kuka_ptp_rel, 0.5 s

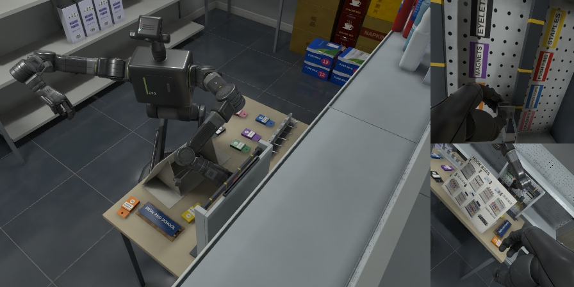R joints 139 72 -106 94 136 -85 -45, 409 -317 345, 2 8 -100, 27 96 8, 30, tips 15 37 124, 21 83 125, 0 83 126, -9 33 67, -19 34 61. L joints 118 29 -128 73 -115 103 -111, 571 402 205, -41 55 -73, -69 -71 -14, 10, tips 19 -59 116, 22 -85 126, 4 -82 127, -9 -33 67, -20 -34 60. Torso joints 233. Base. Camera 1397 462 1279, -69 -10 -71, -14 99 0

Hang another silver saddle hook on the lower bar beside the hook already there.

L: PTP_REL {A1 0.55, A2 1.88, A3 -1.27, A4 2.73, A5 -2.43, A6 -2.49, A7 -1.44}
L: GRIP(0.0)
